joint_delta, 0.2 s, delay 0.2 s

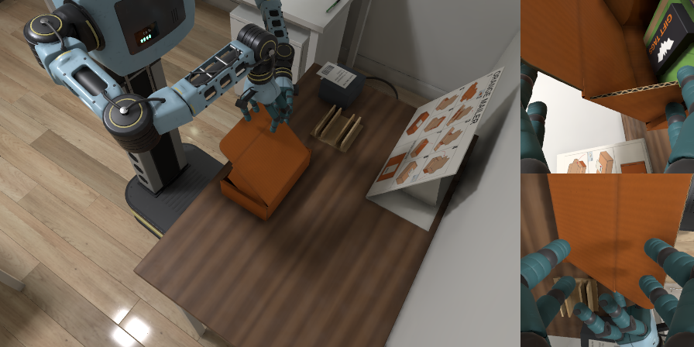R joints 82 13 -79 95 77 -98 -104, 443 26 1025, 11 1 -99, -99 -7 -11, 60, tips 18 -38 131, 19 38 131, -19 38 131, -19 -38 131. L joints -3 56 -33 117 133 -13 -91, 447 100 947, 57 -80 -18, -13 13 -98, 112, tips 19 66 131, 19 -66 131, -19 -65 131, -19 64 132. Torso joints 745. Base. Camera 828 -501 1776, -32 43 -84, 79 62 1

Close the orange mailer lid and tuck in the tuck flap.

R494508497514498502506501t500500500i500500500m500500500r500500500 L512485491480494491500500t500500500i500500500m500500500r500503499 B500500500
